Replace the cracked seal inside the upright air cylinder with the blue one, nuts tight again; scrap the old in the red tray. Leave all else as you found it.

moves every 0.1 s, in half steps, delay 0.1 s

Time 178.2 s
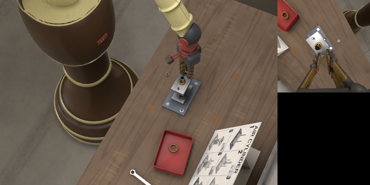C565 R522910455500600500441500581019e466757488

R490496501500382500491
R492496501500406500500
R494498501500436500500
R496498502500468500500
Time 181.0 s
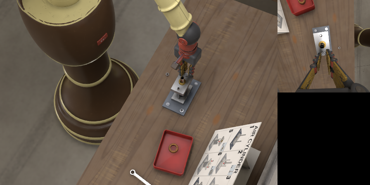C565 R521910456500600500412500547019e466757488

R494498501500440500500
R496496500500482500500
R498496500500522498500
R500496498500568498500
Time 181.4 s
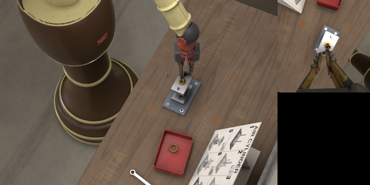C565 R520910456500600500400500503015e466756489

R502496498500604500500
R502496496500622500496
R502496496500624498505
R501496494500624498500
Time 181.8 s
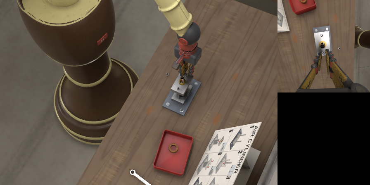C565 R521910455500600500422500563014e466757488

R499496494500618498514
R498496496500594500505
R496496498500560500500
R496496500500516500500
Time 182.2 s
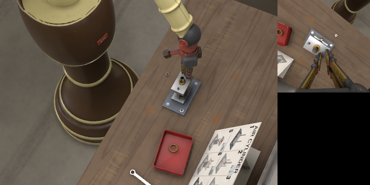C565 R522910454500600500492500600014e466757488

R496496502500478500500
R498496504500432500500
R498496506500396500500
R496498506500380500500
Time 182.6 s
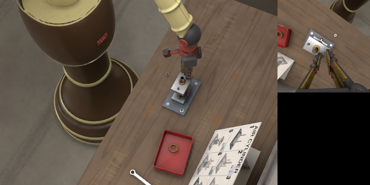C565 R522910455500600500480500598019e466757488

R494498505500376500500
R492496503500376500500
R490496503500380500491
R490496501500406500500
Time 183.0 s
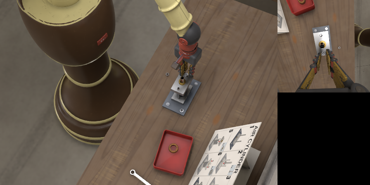C565 R521910456500600500412500547019e466757488

R492496501500440500500
R498496500500484498500
R500498500500522498500
R500498498500568500500
